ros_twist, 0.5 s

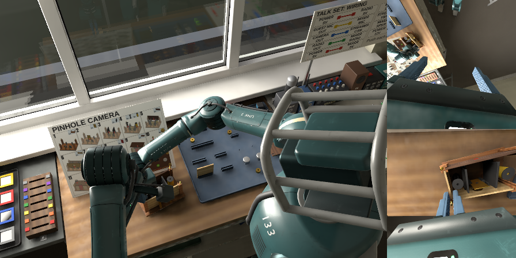R 543 -143 92, 1 0 -100, -67 -74 -1, 10. L 391 147 566, 0 0 -100, 0 100 0, 110. Base. Camera 171 393 1226, 19 -60 -77, -96 -28 -2

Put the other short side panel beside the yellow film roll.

right_twist: {linear: {x: -0.086, y: -0.094, z: 0.043}, angular: {x: -0.01, y: 0.00, z: 0.61}}
right_gripper: {position: 0.024}
left_twist: {linear: {x: 0.000, y: 0.000, z: 0.000}, angular: {x: 0.00, y: 0.00, z: 0.00}}
left_gripper: {position: 0.110}
cmd_vel: {linear: {x: 0.000, y: 0.000}, angular: {z: 0.000}}
